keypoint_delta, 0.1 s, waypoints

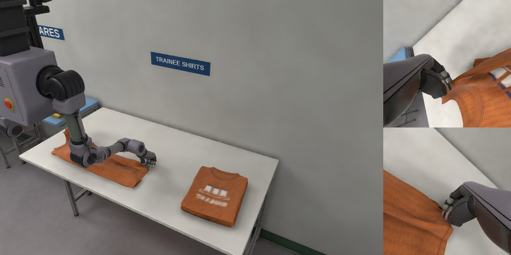R -255 1086 1279, -4 100 -7, 46 8 89, 0, tips 16 44 121, 21 58 124, 5 60 125, -12 56 122, -30 57 110. L -780 985 1528, -11 97 -21, -45 -24 -86, 0, tips 15 -43 122, 21 -58 125, 5 -57 125, -11 -53 122, -29 -53 109. Base. Camera 1900, 1 53 85, 100 -2 0

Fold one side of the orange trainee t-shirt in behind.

R499502500501500503497500495t502519490i499486495m500492497r500499500l500499500 L500500500t503477488i499517493m500508495r500501500l500499500
